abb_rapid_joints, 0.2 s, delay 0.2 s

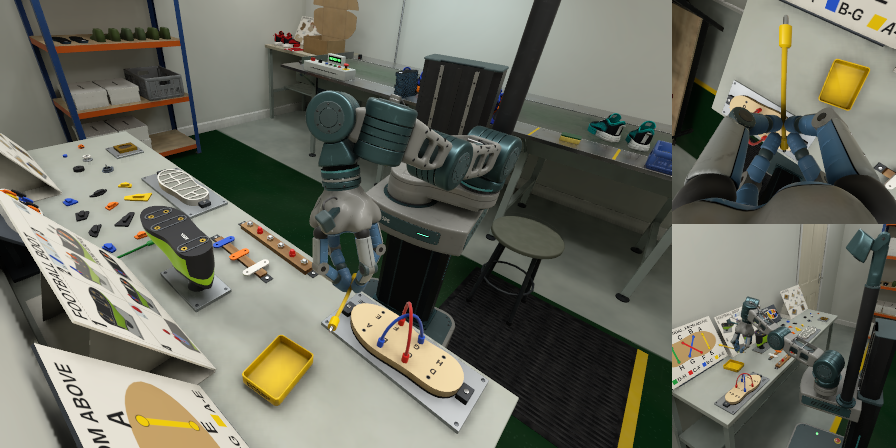R joints -97 107 70 3 61 112 48, 557 94 205, 14 31 -94, -42 -84 -34, 16, tips 0 -16 155, 14 0 155, 0 19 157, -18 0 156. Torso joints 579. Base. Camera 942 288 609, -70 -43 -57, -56 82 7
MoveAbsJ [-96.9,107.3,69.6,3.5,60.9,112.3,47.9], vmax, fine, tool0;
g_MoveTo 15.7;
Set_thumb [0.0,-15.9,155.2];
Set_index [14.3,0.0,154.8];
Set_middle [0.0,18.8,156.8];
Set_ring [-18.3,0.0,156.0];
Set_torso [578.7];
Set_base [0.0,0.0,0.0];

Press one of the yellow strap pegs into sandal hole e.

MoveAbsJ [-94.5,105.1,66.8,9.2,69.6,111.9,38.2], vmax, fine, tool0;
g_MoveTo 0.6;
Set_thumb [0.0,-13.0,153.8];
Set_index [8.8,0.0,151.8];
Set_middle [0.0,7.8,152.1];
Set_ring [-8.6,0.0,151.9];
Set_torso [584.6];
Set_base [-0.1,0.0,0.0];
